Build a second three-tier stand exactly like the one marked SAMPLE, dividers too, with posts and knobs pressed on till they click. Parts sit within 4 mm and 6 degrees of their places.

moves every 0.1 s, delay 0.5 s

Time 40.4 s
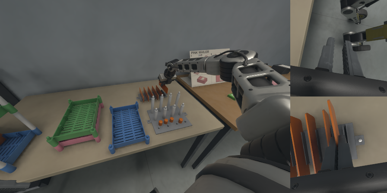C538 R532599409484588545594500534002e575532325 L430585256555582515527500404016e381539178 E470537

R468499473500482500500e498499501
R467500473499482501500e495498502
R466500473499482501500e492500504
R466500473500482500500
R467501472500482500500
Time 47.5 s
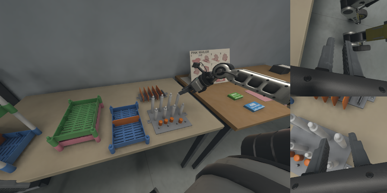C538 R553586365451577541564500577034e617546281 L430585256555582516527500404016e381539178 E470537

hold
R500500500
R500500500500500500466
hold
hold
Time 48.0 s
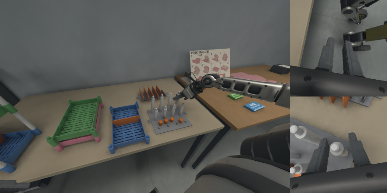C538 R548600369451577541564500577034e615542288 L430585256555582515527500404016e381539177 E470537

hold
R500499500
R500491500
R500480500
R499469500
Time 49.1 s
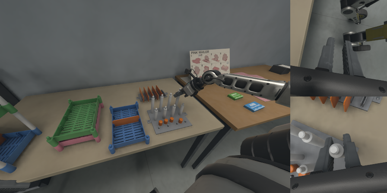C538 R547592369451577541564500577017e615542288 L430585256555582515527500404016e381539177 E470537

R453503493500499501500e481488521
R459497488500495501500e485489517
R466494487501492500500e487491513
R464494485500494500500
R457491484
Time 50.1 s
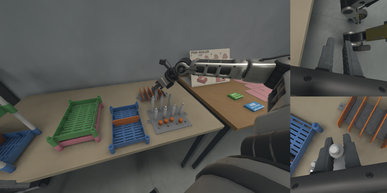C538 R511583369447577537557500582017e599531309 L429585256555582515527500404016e381539177 E470537

R497500501
hold
R500500500
R498501501
R489502504e488494506
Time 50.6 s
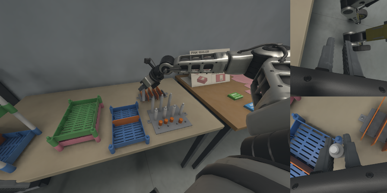C538 R493581366447577536556500583017e587527318 L430585256555582515527500404016e381539178 E470537

R479503508
R477507509
R481511507
R489512504
R496511501
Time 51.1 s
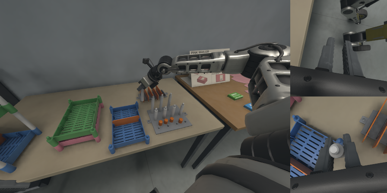C538 R491581367447577536556500583017e586527318 L429585256555582515527500404016e381539178 E470537

R500512500
R501512500
R500515500
R500516500
R501514499
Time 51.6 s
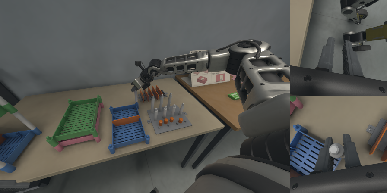C538 R482586370447577536556500583017e576525323 L430585256555582515527500404016e381539177 E470537

hold
R501509499
R501504499
R501500499
R501496500
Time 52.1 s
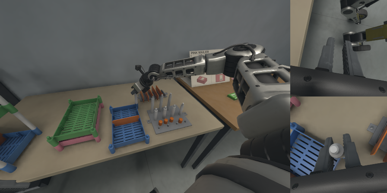C538 R482591370446576537556500583017e575528325 L429585256555582516527501404016e381539178 E470537

hold
R500496500
hold
hold
R500501499
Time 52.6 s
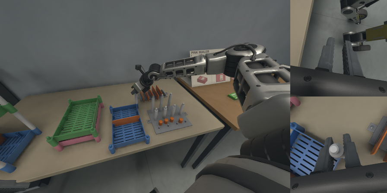C538 R482590370447576537556500583017e575528324 L430585256555582515527500404016e381539177 E470537

R500503499499500501511
hold
R501501499
R506494496
R512487492e513492493
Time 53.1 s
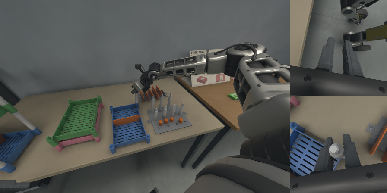C538 R482589370447576537556499583017e575527324 L430585256555582515527500404016e381539177 E470537

R516481489e518491490
R520479487e523496487
R530484486500502499500
R539491485499504499506
R543495485499506500500
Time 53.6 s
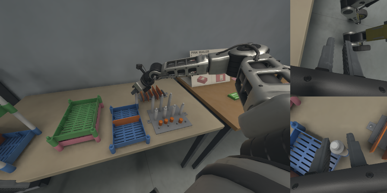C538 R484588369447576537556500583028e577528323 L430585256555582515527500404016e381539177 E470537

R544497486500507500500
R545499488500507500500
R545502490500506500500
R540507494500505500500
R531511499499504499500
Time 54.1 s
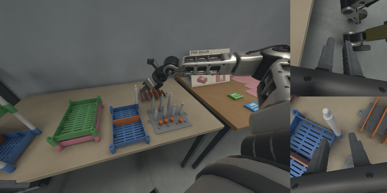C538 R500580361449577538560500580034e592527315 L430585256555582515527500404016e381539178 E470537

R519512502499503499500
R510511502
R504507501
hold
hold
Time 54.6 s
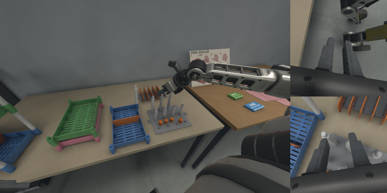C538 R523581356453576544569500573034e610538297 L429585256555582516527500404016e381539178 E470537

hold
R497510504
R493520507
R491527509
R490528509
R492524508
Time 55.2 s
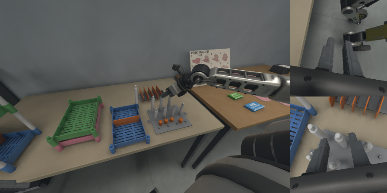C538 R527585357454577545570500572034e612540293 L430585256555582515527500404016e381539177 E470537

R494518506
R497510503
hold
hold
R500499500500500500466
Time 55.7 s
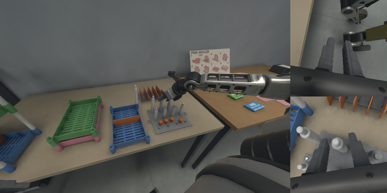C538 R523596361454577545570500572034e608538299 L430585256555582515527500404016e381539177 E470537

hold
R500500500
hold
R500499500
R500491500
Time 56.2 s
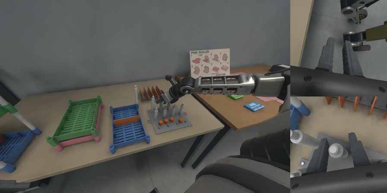C538 R521601362454577545570500572034e606537302 L430585256555582515527500404016e381539178 E470537

R500480500
R499468500500499500500
R496459502500496500500
R491459504500490500500
R485465507500486500500
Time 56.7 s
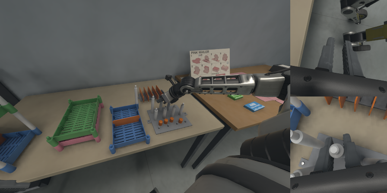C538 R521600362454577545570500572017e606537302 L430585256555582515527500404016e381539177 E470537

R473476513500490500500
R462486517500496500500
R454492507
R453493493e471485523
R455493480e474486518
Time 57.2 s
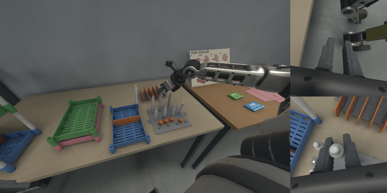C538 R519581363450577540562500578017e607536301 L430585256555582515527500404016e381539178 E470537

R457494473e475486515
R455499476e468488517
R452505482e460490519
R450510489500499500500e455494519
R451513494e454496516
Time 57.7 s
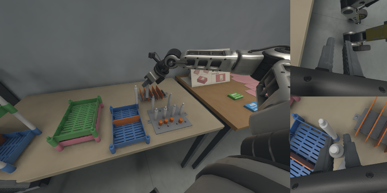C538 R497574365448577536557500582017e592528314 L430585256555582515527500404016e381539177 E470537

R456513498
R462512499
R472508501
R482505502
R492502501
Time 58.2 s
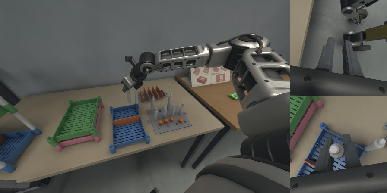C538 R471576355447577536556500583017e573522324 L430585256555582515527500404016e381539178 E470537

hold
R500500500
hold
R498500501
R492500502
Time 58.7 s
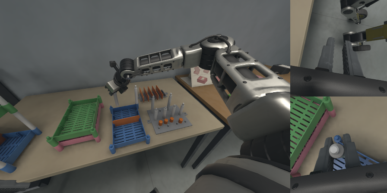C538 R455581355447577536556500583017e554523328 L430585256555582515527500404016e381539178 E470537

R484501505
R479503507
R478505507
R482507506
R488510504
R494511502e492503500
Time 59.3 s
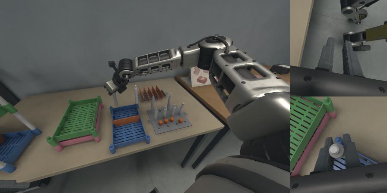C538 R453581355447577536556500583017e552523328 L429585256555582515527500404016e381539178 E470537

R498511501
R500511500
R501513500
R500516500
R500516500
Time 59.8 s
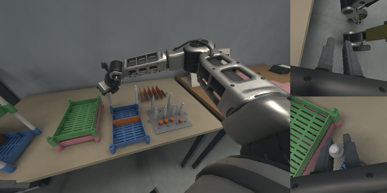C538 R443585358447577536556500583017e542526329 L430585256555582515527500404016e381539177 E470537

R500515499
R500514500
R500509500
R500504500
R500500500
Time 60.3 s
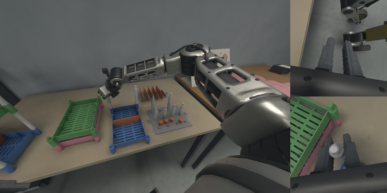C538 R443591359447577536556500583017e540529329 L429585256555582516527500404016e381539178 E470537

R500497500
R500496500
hold
hold
hold
